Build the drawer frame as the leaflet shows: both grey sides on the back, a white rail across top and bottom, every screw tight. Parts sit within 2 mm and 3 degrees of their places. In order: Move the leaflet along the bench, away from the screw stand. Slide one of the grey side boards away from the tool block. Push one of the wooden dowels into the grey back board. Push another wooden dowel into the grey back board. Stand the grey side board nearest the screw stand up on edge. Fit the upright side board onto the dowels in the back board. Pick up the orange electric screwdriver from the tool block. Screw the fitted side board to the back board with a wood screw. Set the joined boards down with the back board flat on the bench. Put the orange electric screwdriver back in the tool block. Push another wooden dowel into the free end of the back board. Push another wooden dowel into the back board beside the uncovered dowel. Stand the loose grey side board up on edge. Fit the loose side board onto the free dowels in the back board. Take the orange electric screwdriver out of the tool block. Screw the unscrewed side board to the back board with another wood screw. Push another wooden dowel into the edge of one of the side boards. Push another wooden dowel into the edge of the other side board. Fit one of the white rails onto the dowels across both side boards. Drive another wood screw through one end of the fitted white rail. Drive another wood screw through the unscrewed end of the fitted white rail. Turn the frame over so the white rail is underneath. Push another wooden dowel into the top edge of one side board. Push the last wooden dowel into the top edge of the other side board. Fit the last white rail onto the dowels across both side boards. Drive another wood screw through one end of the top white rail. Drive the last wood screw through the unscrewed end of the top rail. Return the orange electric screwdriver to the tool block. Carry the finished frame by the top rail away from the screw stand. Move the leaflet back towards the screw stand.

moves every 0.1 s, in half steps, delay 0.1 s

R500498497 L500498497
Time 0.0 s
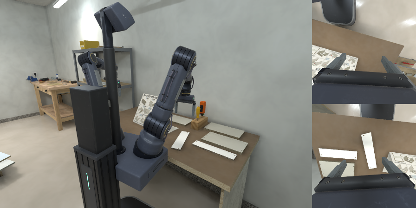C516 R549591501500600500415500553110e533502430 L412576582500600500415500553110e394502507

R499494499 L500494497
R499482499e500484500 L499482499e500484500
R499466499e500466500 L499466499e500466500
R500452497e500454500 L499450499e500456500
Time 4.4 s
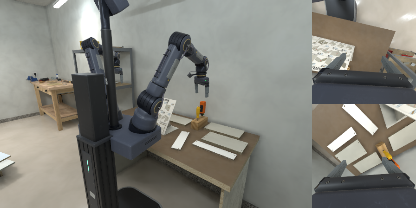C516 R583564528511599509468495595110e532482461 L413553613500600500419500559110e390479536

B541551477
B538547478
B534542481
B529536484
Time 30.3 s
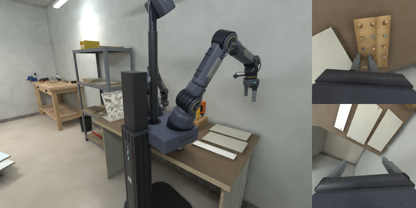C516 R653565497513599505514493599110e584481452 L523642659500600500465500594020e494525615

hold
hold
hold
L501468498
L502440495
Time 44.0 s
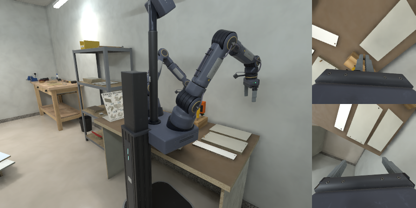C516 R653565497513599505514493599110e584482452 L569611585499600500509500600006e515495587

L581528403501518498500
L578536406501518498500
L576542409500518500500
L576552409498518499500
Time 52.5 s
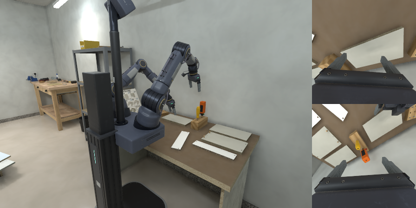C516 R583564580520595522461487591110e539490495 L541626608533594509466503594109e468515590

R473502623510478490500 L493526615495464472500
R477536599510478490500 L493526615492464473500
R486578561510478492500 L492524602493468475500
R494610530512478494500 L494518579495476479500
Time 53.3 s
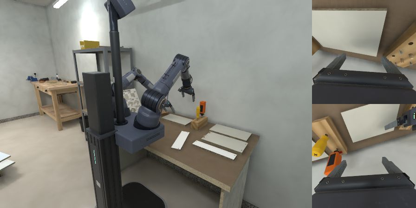C516 R577596607521589542434481573110e542507515 L539635642552583519437522575109e455533606

R498632499511480495500
R499626502512480496500
R497616500511482495500
R498590499508486496500
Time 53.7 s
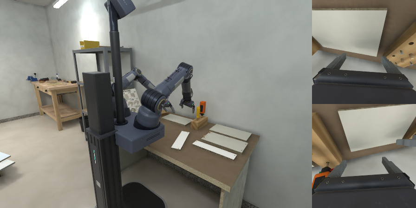C516 R577623608516584551423478560110e550520519 L539635642552583519438522575109e455533606

R498562499507490497500
R498528499
hold
hold
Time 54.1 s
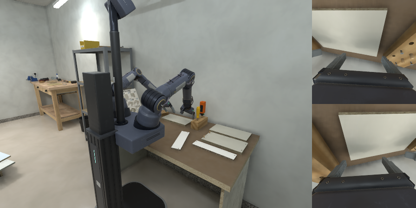C516 R577634608515582555420477555110e554531521 L539635642552583519438522575109e455533606

R500498497 L498498499
hold
hold
L500498497
L501498496
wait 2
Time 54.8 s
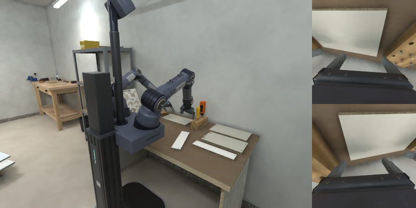C516 R577634608515582555420477555110e554531521 L539635642552583519438522575109e455533606

hold
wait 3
R499518502 L502518497501498498500
R498538503500498497500 L503538495
R498550503 L505548493501498498500
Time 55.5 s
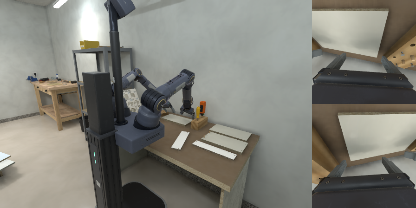C516 R576637608515582555420477555110e554532522 L539638642552583520437522575109e456534606

R497544505 L506542495
R491530506500500500500 L510528490
R486518510 L512514486
R484506513 L514504483
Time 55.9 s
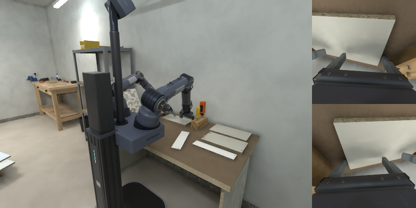C516 R575645610515582555419478554110e553539525 L541646641553582521437522574109e460540606

R482500512 L513500485
L514498483
R480498511 L514498483
R480498511
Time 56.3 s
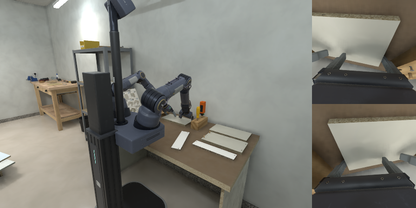C516 R575646610517583553420481556110e550540528 L541646640551583523435520574110e463539604

hold
R480494511 L513492482
R478474507 L512472479
R473448503 L507448476
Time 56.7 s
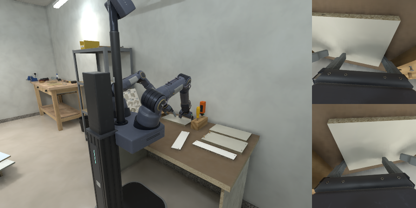C516 R575646610517583553420481556110e549539528 L541646640551583523435519574110e464539604

R468430497 L503430468
R461428490 L496426461
R455432483 L491430454
R452436478 L486434451499504494500
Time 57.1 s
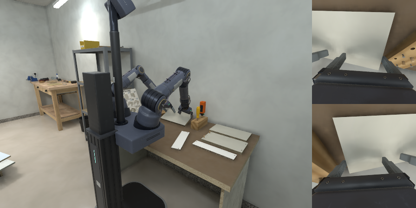C516 R572633607517583553420481556110e547528526 L538633637551583523435520573110e461528601

R445442474510496500500 L480442445501504491500
R443452470513496495500 L476452440506504487500
R442466471521494488500e408452526 L478466441514504480500
R449478479530494482500e387478546 L485478445521506473500e540470450
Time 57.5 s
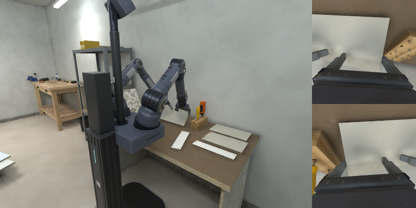C516 R565623599521580557419482556110e538513524 L531623629555579527436519574110e459513594

R451484480532494479500 L487486449523506470500e548490456
R454484482533496477500 L488488450526506470500e545508471
R455488483534494475500 L487490452526506470500e538524488
R457492485534492475500 L487494452526506470500
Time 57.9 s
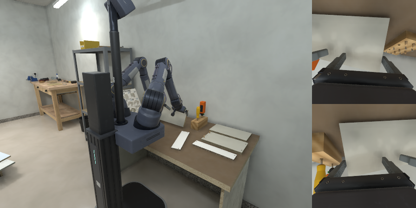C516 R558621592534562571416486552110e513512534 L525621622567561542439514578110e469509584

R460494487529492479500 L492496455523506474500
R462494491524494483500 L494498459521508478500
R471496499516494491500 L502498470510508485500
R480496508508492499500
